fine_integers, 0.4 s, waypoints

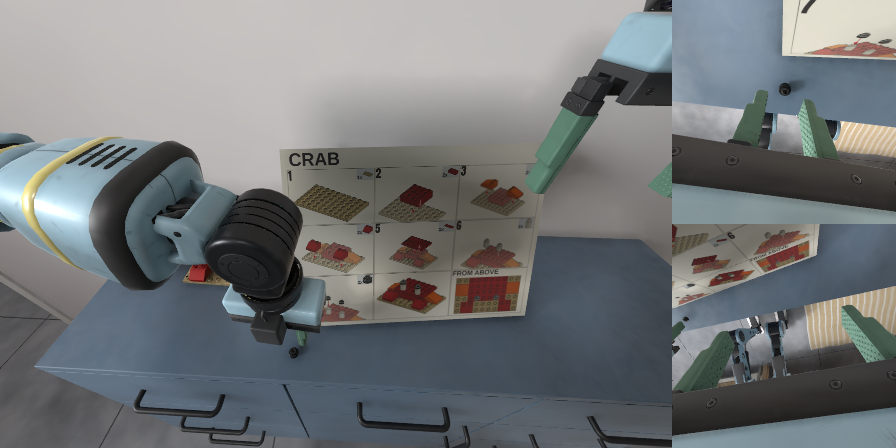R 458 -242 306, 0 0 -100, 0 -100 0, 110. L 401 82 64, 2 0 -100, -9 -100 0, 33. Base. Camera 243 4 438, 73 4 -68, 5 -100 0
45793,-24214,30626,-31413,2,-11,11000,40138,8243,6358,-31344,1447,-248,3347,0,0,0

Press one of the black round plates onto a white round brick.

45809,-24233,30664,-31411,-1,-4,11000,39859,8028,6058,-31401,1329,-182,3347,-15,-21,1
